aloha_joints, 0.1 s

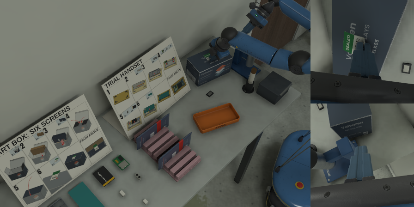R joints 5 22 86 35 -83 126, 654 -139 161, 41 54 -74, 79 -61 0, 0. L joints -11 46 45 9 -71 66, 743 55 123, 31 -21 -93, -77 51 -37, 0. Torso joints 725. Base. Camera 429 1315 1390, 27 -55 -79, -89 -45 0
[-0.192, 0.800, 0.788, 0.153, -1.237, 1.150, 0.00, 0.090, 0.381, 1.493, 0.612, -1.443, 2.196, 0.00, 0.725, 0.000, 0.000, 0.000]

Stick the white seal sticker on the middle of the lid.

[-0.190, 0.802, 0.784, 0.154, -1.234, 1.149, 0.00, 0.010, 0.486, 1.321, 0.587, -1.351, 2.204, 0.02, 0.725, 0.000, 0.000, 0.000]
